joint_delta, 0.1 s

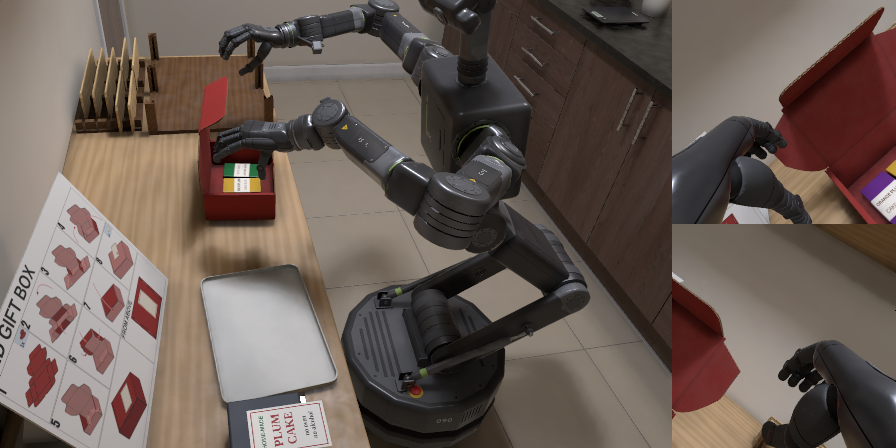R joints 112 79 -95 121 30 -21 66, 563 -254 215, 70 30 -64, 59 25 77, 50, tips 15 14 124, 21 79 125, 4 80 126, -13 80 121, -28 82 109. L joints 127 54 -105 122 50 -52 72, 554 141 180, 44 -14 -89, -85 25 -46, 79, tips 15 1 124, 21 -93 126, 4 -95 125, -13 -94 122, -28 -97 106. Torso joints 190. Base. Camera 559 1152 853, -16 -76 -63, -99 14 7

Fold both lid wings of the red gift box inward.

R467436525491418450581501t500500500i500500500m500500499r500500500l500500500 L457549514491398598504488t500497500i500509500m500512500r500511500l500507503
